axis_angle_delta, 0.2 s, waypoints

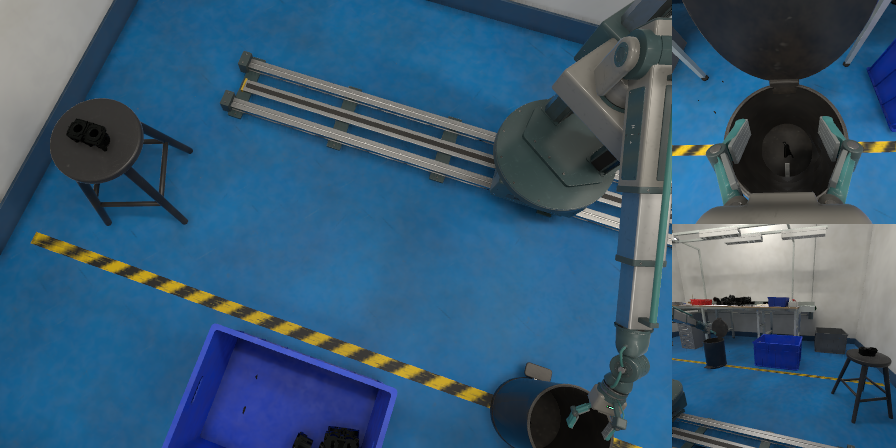R 609 671 438, 63 47 -62, 60 -80 0, 85. Base. Camera 1042 115 1807, -14 -22 -97, -82 57 -1

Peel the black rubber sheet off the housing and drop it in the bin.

position: -1.4 -2.0 5.0; rotation: -0.68 0.68 0.28 0.4; gripper: 9.6
base: 0.0 0.0 0.0
